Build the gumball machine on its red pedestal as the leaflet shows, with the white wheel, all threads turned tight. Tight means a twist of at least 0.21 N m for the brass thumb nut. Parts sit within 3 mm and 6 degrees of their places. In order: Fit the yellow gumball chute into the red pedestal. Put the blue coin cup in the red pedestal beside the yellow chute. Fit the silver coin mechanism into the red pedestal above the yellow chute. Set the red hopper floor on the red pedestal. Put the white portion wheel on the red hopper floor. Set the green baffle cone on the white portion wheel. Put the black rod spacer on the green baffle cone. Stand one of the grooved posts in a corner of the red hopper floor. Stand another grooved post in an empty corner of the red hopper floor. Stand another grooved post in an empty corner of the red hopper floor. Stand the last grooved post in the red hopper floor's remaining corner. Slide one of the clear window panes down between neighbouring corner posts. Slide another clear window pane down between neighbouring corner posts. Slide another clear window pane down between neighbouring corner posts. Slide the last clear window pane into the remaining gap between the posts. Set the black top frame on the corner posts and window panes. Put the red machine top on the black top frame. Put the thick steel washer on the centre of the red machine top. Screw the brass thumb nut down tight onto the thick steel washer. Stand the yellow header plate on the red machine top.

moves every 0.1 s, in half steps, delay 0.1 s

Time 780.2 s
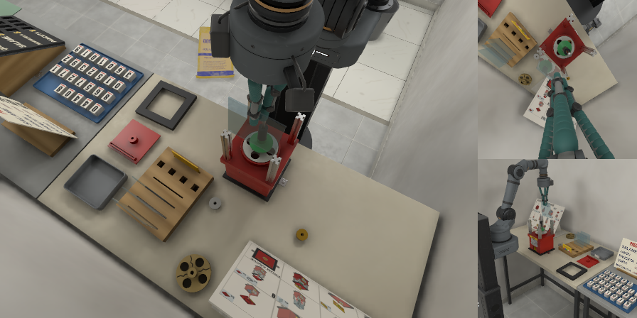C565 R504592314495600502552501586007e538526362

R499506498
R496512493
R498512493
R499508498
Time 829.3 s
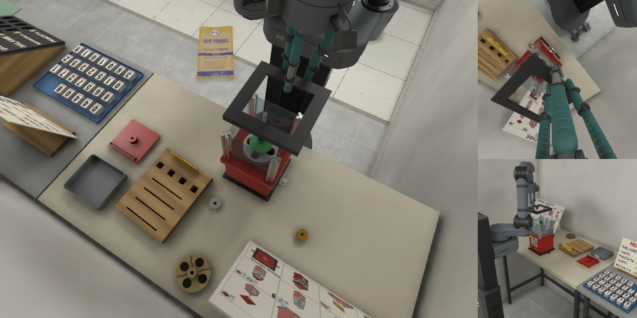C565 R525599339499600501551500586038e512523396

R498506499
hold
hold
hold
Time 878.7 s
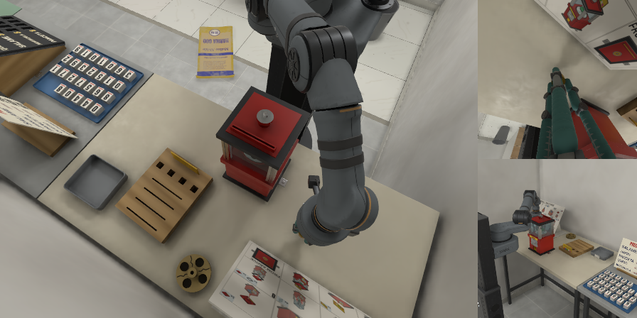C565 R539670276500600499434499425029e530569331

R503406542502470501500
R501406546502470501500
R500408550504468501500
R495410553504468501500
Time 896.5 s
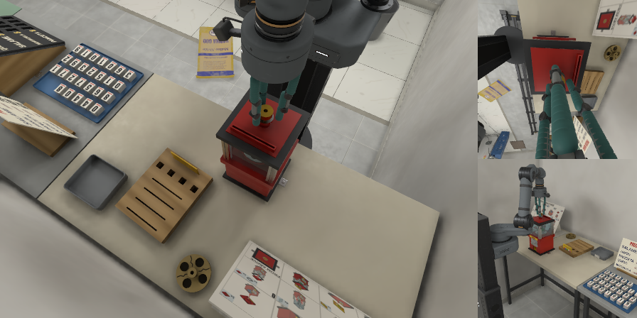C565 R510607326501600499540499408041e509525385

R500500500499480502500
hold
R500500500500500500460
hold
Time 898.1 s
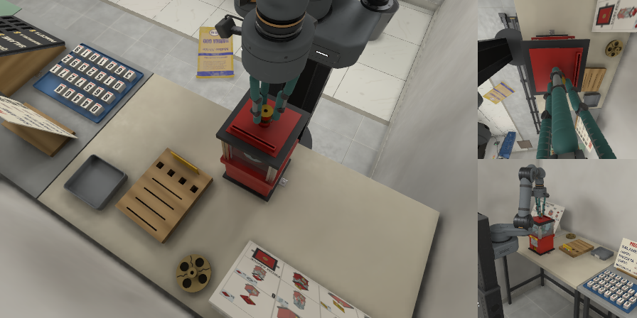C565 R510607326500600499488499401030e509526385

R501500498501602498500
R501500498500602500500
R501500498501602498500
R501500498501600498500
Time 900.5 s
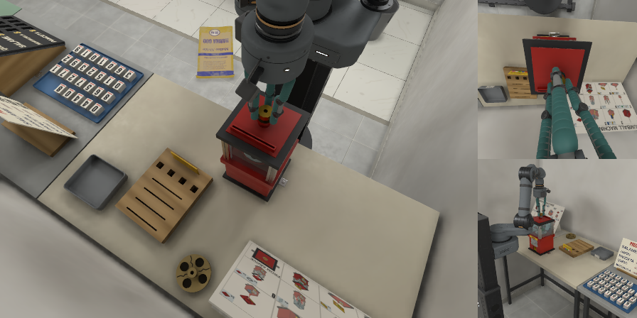C565 R510608326500600499599500516030e509525385

hold
R502498499500500500500
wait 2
R502500499500500500510
R502500499500492500500
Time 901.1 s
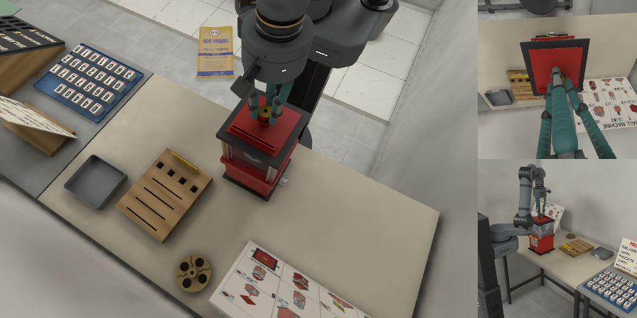C565 R510608326500600499599500514030e509525385

R502500499500454500500
R500502500500416500500
R498500501500398500500
R498500501500396500500
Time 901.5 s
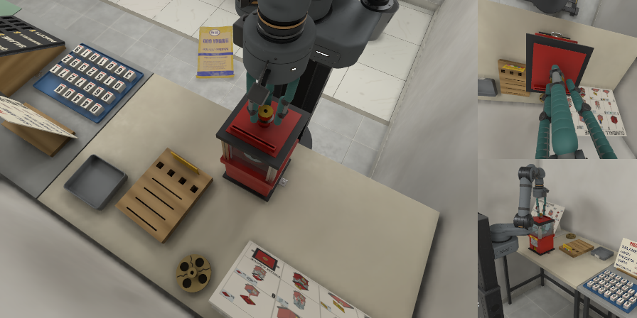C565 R510608326500600499584500555041e509525385

R500500500500396500500
R500500500500394500500e495506503
R500500500500394500500
R499500502500396500500
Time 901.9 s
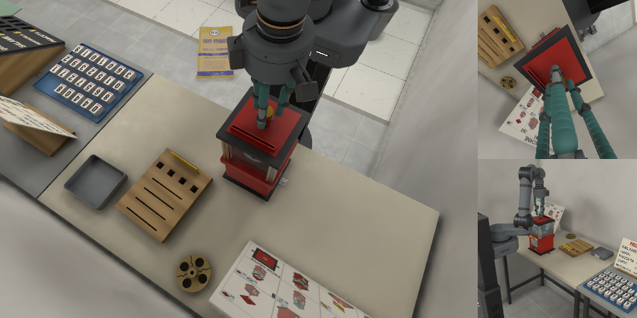C565 R510608326500600500508500600041e509526385

R500500500498396499500
R501500498500396500500
R500500500500394500500
R500500500500394500500
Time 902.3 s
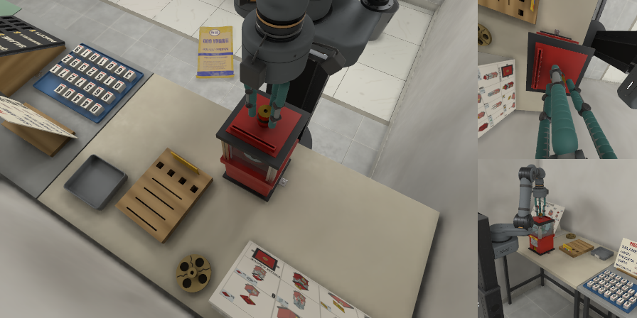C565 R510608326500600499442501582041e509525385

R500500500500396500500
R500500500500396500500
R500500500500396500500
R500500500500394500500
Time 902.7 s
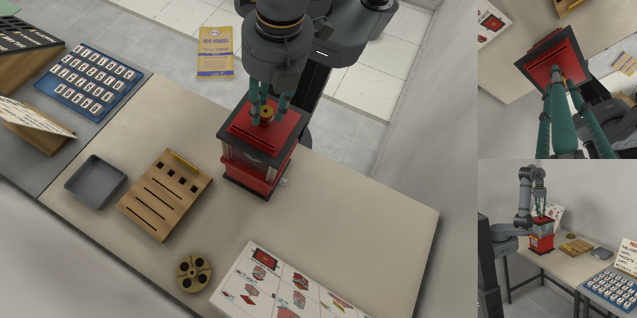C565 R510608326501600499401501515041e509525385

R500500500499394502500
R500500500499396502500
R500500500500396500500
R500500500500396500500
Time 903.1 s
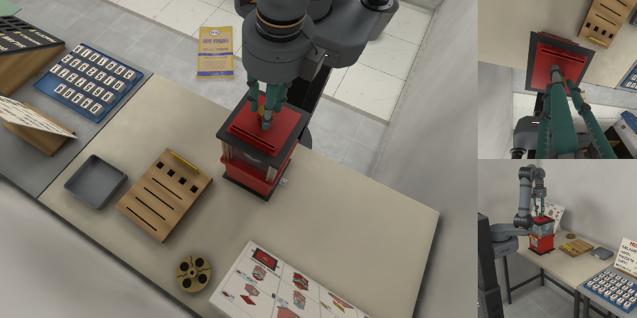C565 R510608326500600499421500439041e509525385

R500500500500396500500
R500500500500394500500
R500500500499394502500
R500500500499396502500
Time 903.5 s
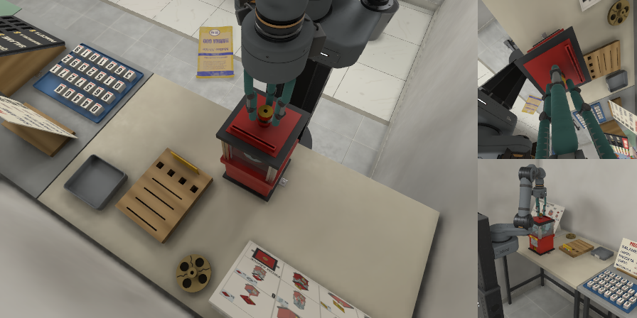C565 R510608326501600499490499401041e509525385

R500500500500396500500
R500500500500402500500
R500500500500440500500e496506501
R500500500500480500500
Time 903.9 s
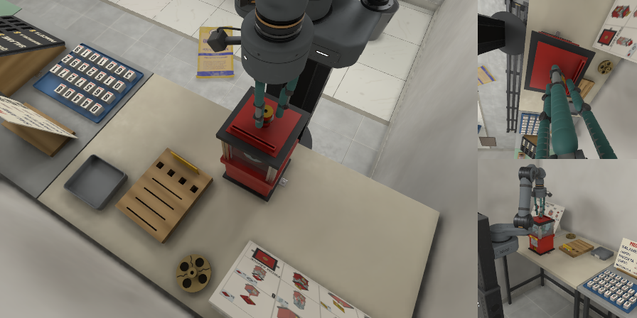C565 R510608326501600499559499419041e509526385

hold
R500500500500500500460
hold
hold
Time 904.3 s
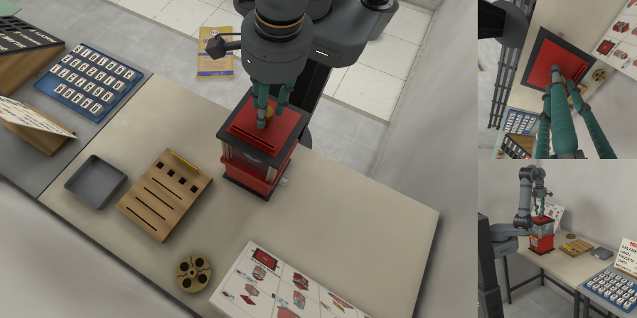C565 R510608326501600499562499422038e509526385

hold
hold
hold
hold
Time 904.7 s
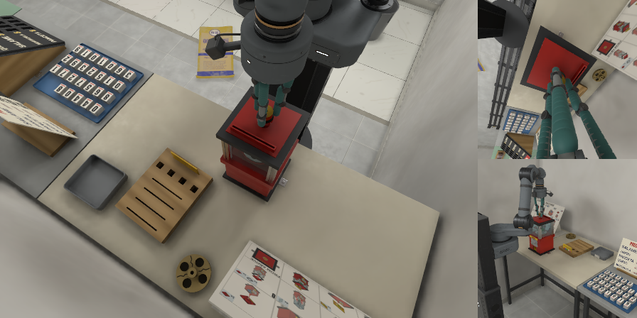C565 R510608326501600499562499422030e509526385

hold
hold
hold
R502500501500546500500
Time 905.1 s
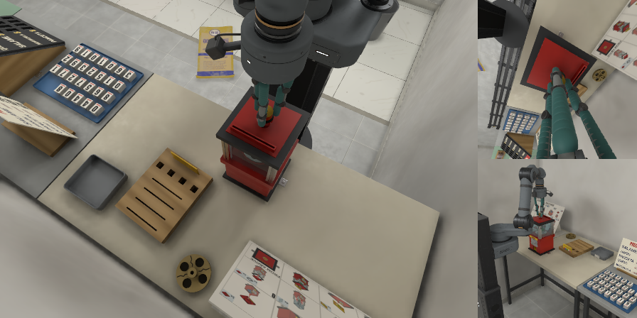C565 R510608326501600500562499422030e509526385

R502500501500590500500
R502500499500604500500
R502500499500604500500
R501500498500604500500
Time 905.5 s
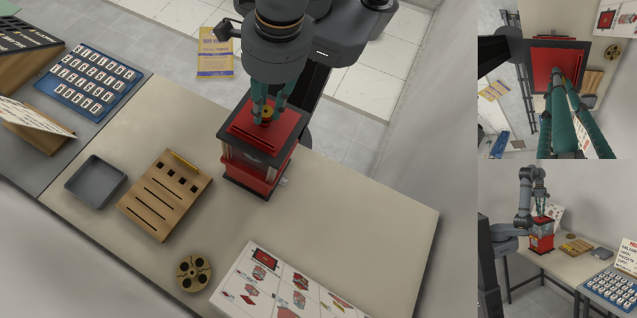C565 R510608326500600499503499400030e509526385

R501500498500606500500
R501500498500606500500
R502500499501604498500
R502500499501604498500
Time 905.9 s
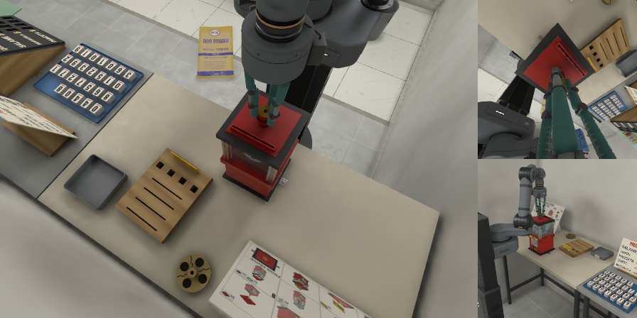C565 R510608326500600499430500429030e509525385

R502500499500604500500
R502500499500606500500e497506503
R501500498500606500500
R500500500499604498500
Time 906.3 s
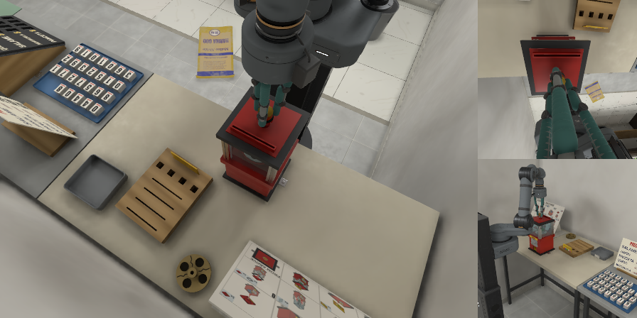C565 R510608326500600500400500501030e509526385

R501500498499604498500
R502500499500606500500
R502498499500606500500
R502498499500604500500
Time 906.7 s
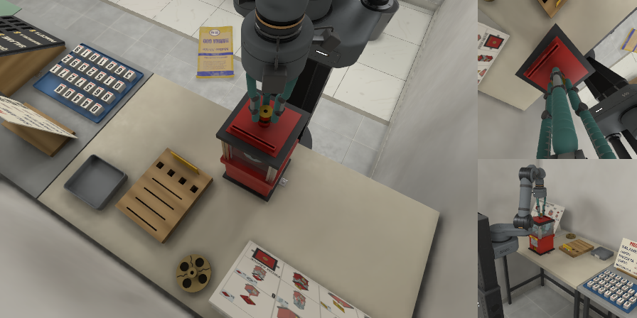C565 R510608326500600499432501573030e509526385

R501498498500604500500
R501498498501606498500
R501498498501606498500
R502498499500606500500
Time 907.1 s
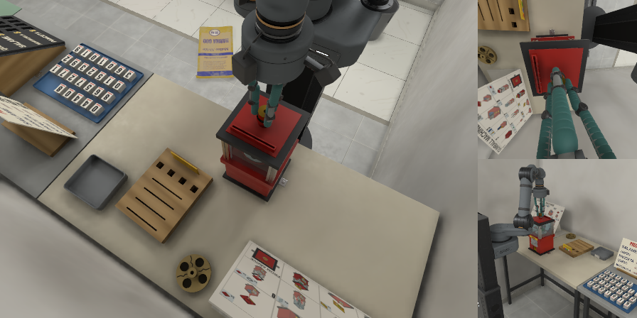C565 R510608326500600500505500600030e509525385

R502498499500604500500
R502498499500604500500
R501498498500606500500
R500498500500606500500
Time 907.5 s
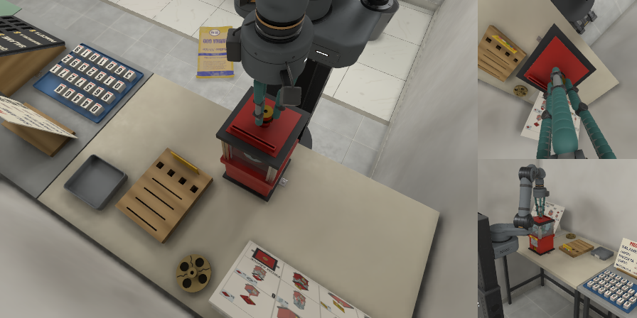C565 R510608326500600499575500566030e509525385

R502498499500596500500e497506503
R502498499500560500500
hold
R502498499500504500500
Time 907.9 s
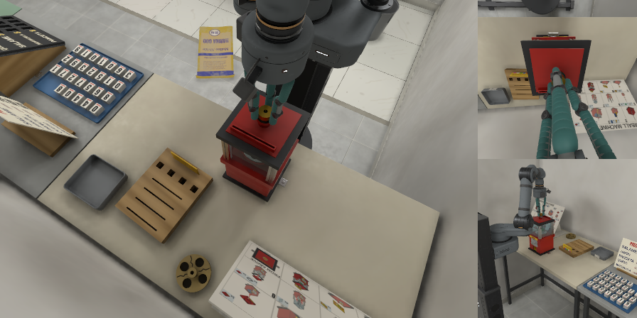C565 R510608326500600499599500515030e509526385

hold
hold
R501500498500498500511
R501500498500492500500
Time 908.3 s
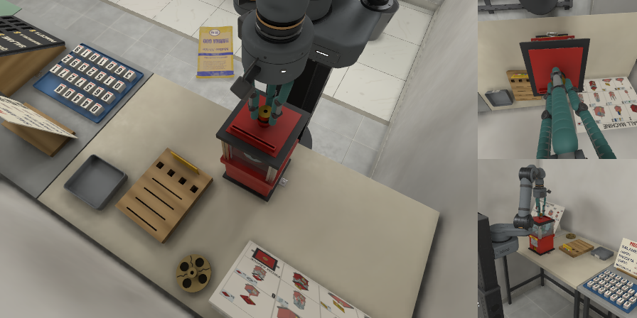C565 R510608326500600499599500514030e509526385

R501502498500454500500
R500502500500414500500
R499500502500398500500
R499500502500396500500
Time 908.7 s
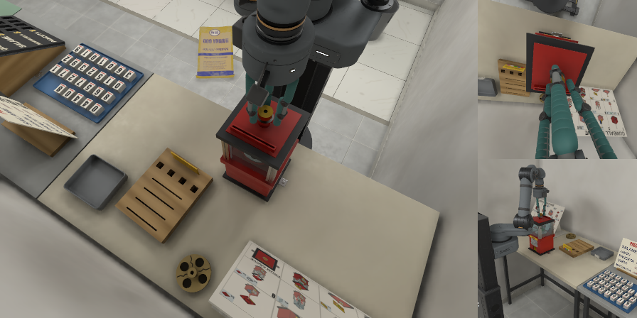C565 R510608326500600499584500555041e509526385

R500500500500396500500
R500500500500396500500
R500500500500396500500
R500500500500394500500
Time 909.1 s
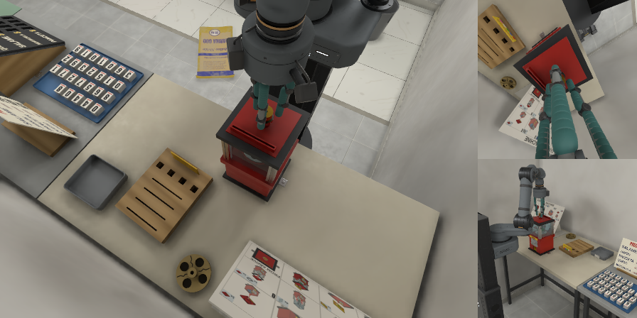C565 R510608326500600499519501598041e509525385

R500500500500394500500
R500500500500396500500
R500500500500396500500
R500500500500394500500
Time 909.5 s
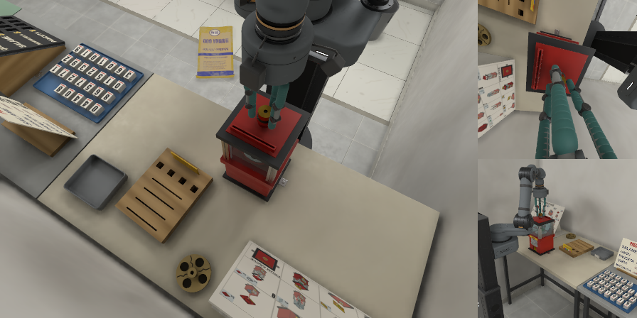C565 R510608326501600499442501581041e509525385

R499500502500396500500
R499500502500396500500
R500500500500394500500
R500500500500394500500
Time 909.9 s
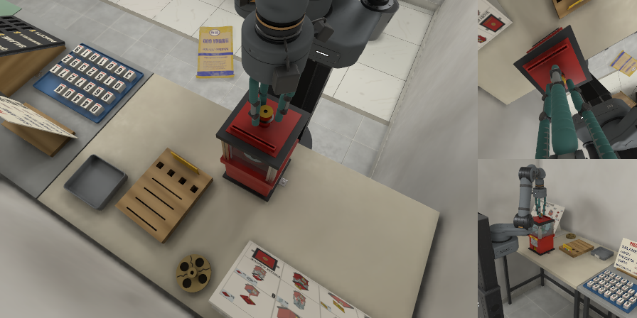C565 R510608326501600499401501514041e509525385

R500500500500396500500
R500500500499396502500
R500500500499396502500
R500500500500396500500e496508501
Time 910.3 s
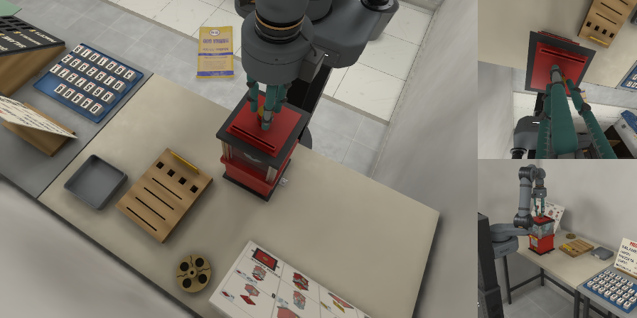C565 R510608326500600499421500439041e509525385

R501500498500394500500
R500500500500394500500
R500500500500396500500
R500500500500396500500
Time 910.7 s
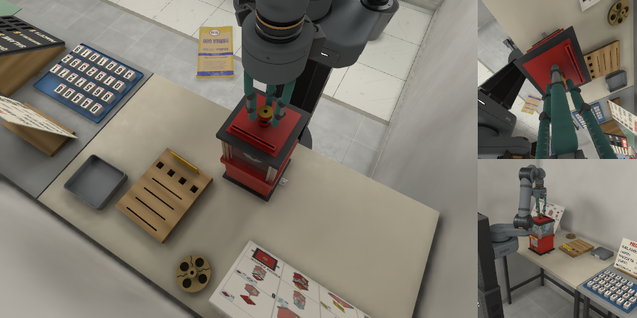C565 R510608326501600499490499401041e509526385

R500500500500396500500
R500500500500402500500
R500500500500440500500
R500500500499480502500
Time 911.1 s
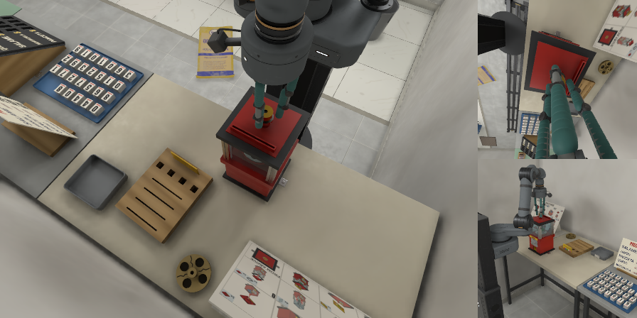C565 R510608326501600500559499419041e509526385

hold
R500500500500500500460
hold
hold
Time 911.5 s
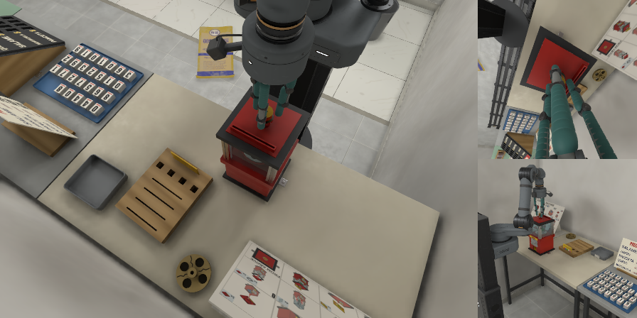C565 R510608326500600499562499422038e509526385

hold
hold
hold
hold
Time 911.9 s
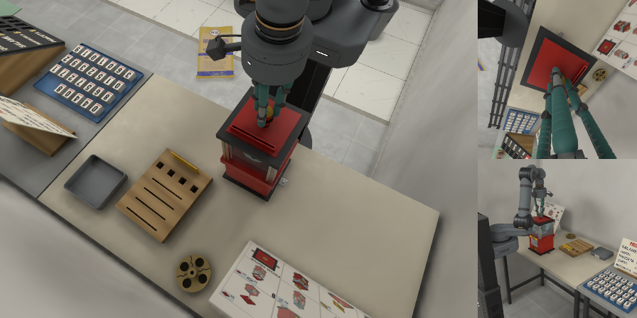C565 R510608326500600500562499422030e509526385

hold
hold
hold
R501500498500544500500
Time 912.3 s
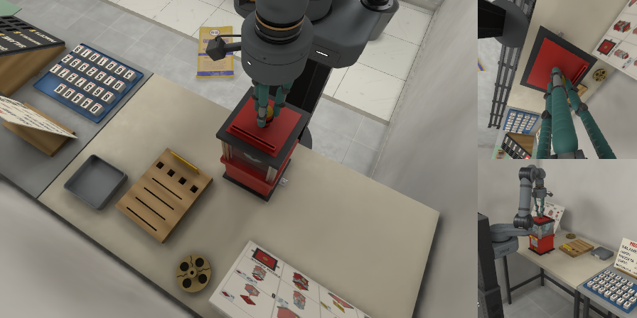C565 R510608326500600500562499422029e509526385

R501500498500590500500
R501500498500604500500
R501498498500604500500
R501498498500604500500
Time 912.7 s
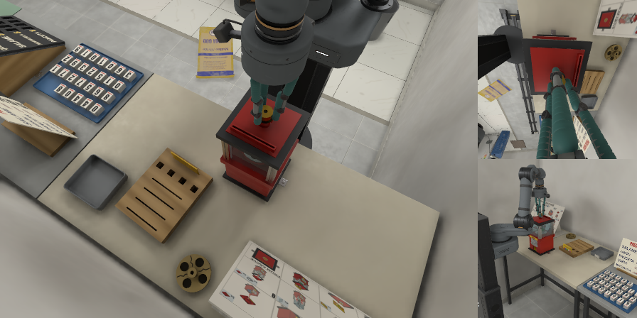C565 R510608326500600500503500400029e509525385

R501498498500606500500
R501498498500606500500e497504503
R501498498500606500500
R501498498500604500500
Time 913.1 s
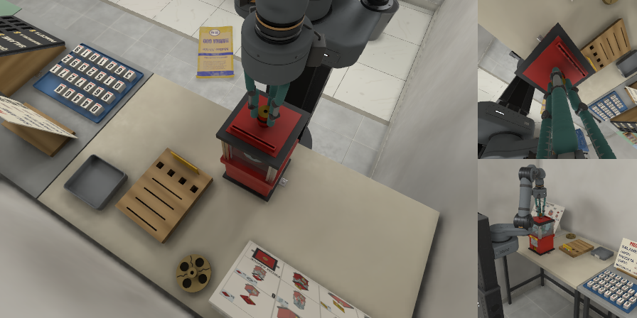C565 R510608326500600499430500428029e509526385

R501498498500604500500
R501498498500606500500
R501498498500606500500
R501498498500606500500
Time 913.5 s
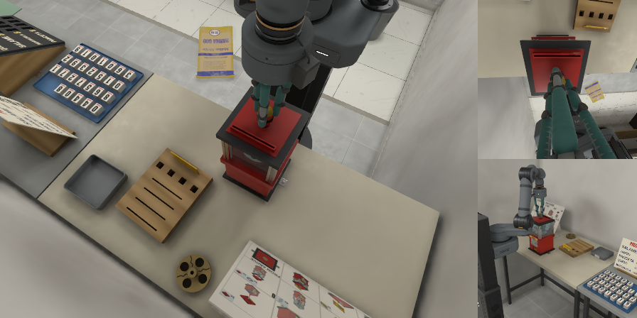C565 R510608326500600499400500501029e509525385

R501498498501604498500
R501498498501604498500
R501498498500606500500
R501498498500606500500
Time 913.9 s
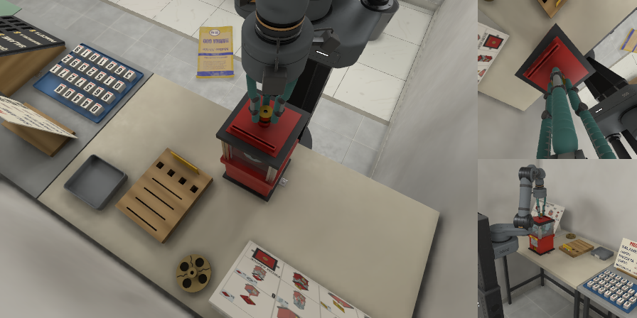C565 R510608326500600500431500573029e509525385

R501498498500604500500e496508501
R501498498500604500500
R501498498498604499500
R501498498498606499500
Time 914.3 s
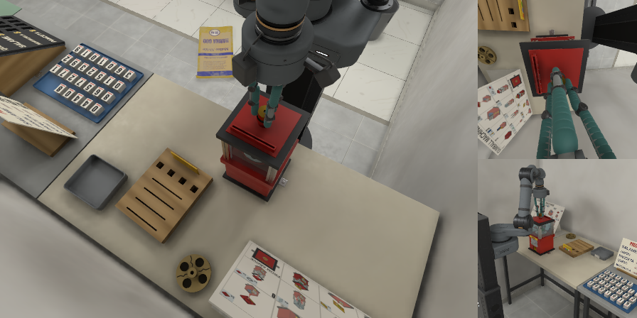C565 R510608326500600500505500600029e509526385

R501498498498606499500
R501498498498606499500
R501498498498604499500
R501498498498604499500
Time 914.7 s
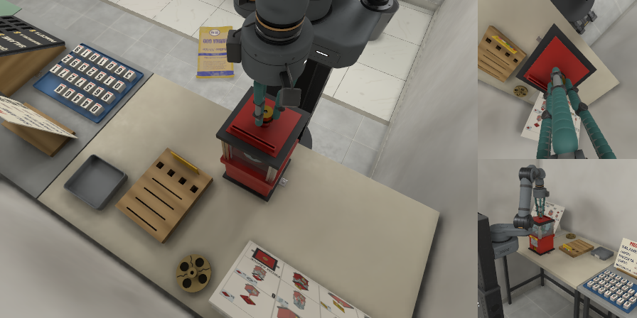C565 R510609326500600500575500566029e509526385

R501498498498598499500
R501498498498562499500
hold
R501498498498506499500
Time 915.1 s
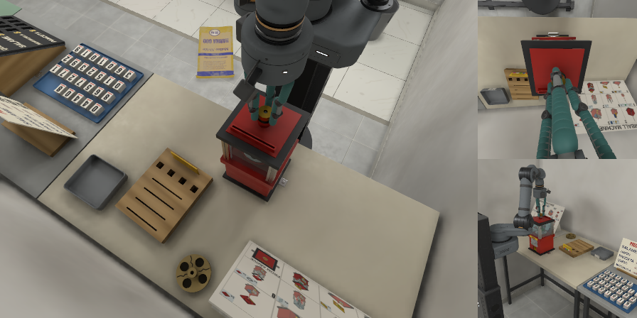C565 R510609326500600500599500516029e509526385

hold
hold
R501498498500502500511
hold
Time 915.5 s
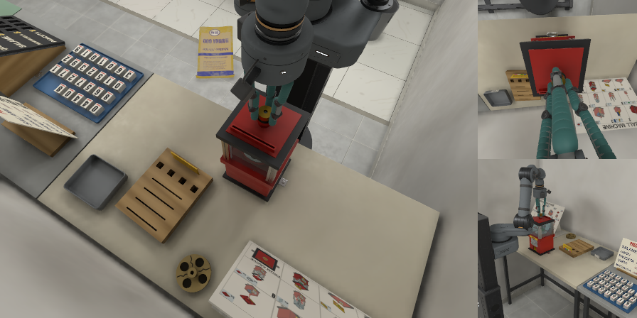C565 R510609326500600500599500515029e509526385

hold
hold
R499500502498494499500
R499500502498460499500
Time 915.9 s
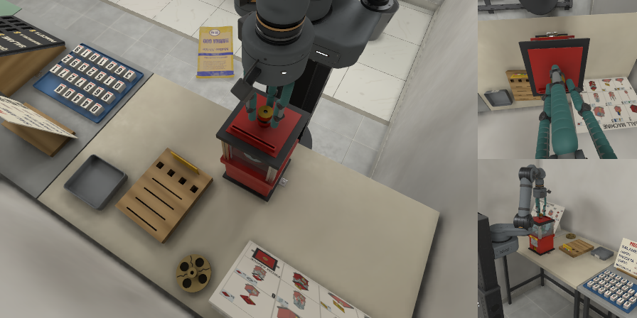C565 R510608326500600499599500515041e509525385

R499500502500426500500
R500500500502412501500
R500500500500410500500
R500500500500410500500
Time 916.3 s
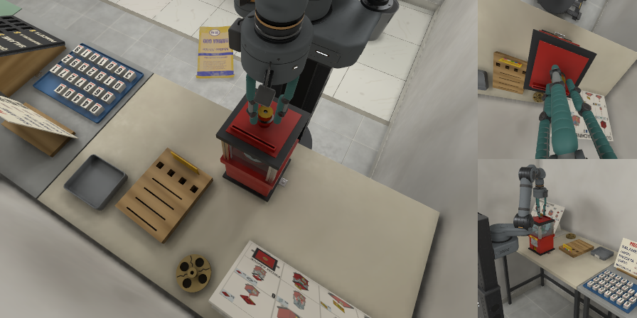C565 R510608326501600499577500564041e509525385

R499500502500416500500
R500500500500448500500
R500500500500482500500
R500500500
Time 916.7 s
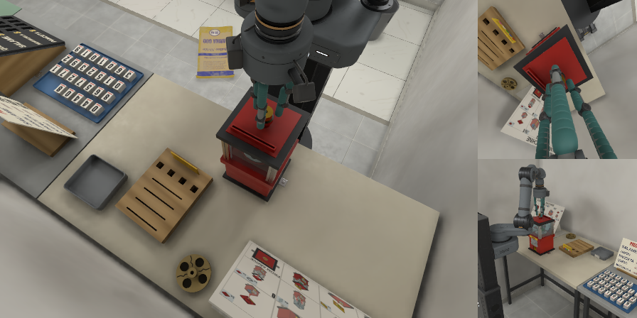C565 R510608326501600499537500593041e509525385

R500500500500500500460
hold
hold
hold
